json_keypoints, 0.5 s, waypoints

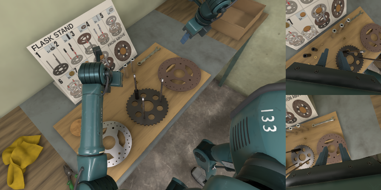R 460 -270 212, 37 -4 -93, -10 -99 0, 36. L 557 70 173, 31 -40 -86, -79 -61 0, 32. Base. Camera 186 280 724, 38 -37 -85, -74 -67 -3
{"right": {"points": [415.5, -265.5, 323.6, 462.7, -242.4, 212.2, 457.1, -297.8, 212.3]}, "left": {"points": [520.1, 118.5, 276.3, 536.0, 54.1, 173.0, 577.6, 86.1, 172.7]}, "base": [0.0, 0.0, 0.000]}

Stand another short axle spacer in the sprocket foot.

{"right": {"points": [415.5, -265.4, 323.7, 462.7, -242.4, 212.3, 457.1, -297.8, 212.3]}, "left": {"points": [542.8, 125.9, 248.3, 590.9, 81.5, 144.4, 608.8, 130.8, 144.8]}, "base": [-0.1, 0.2, 0.000]}
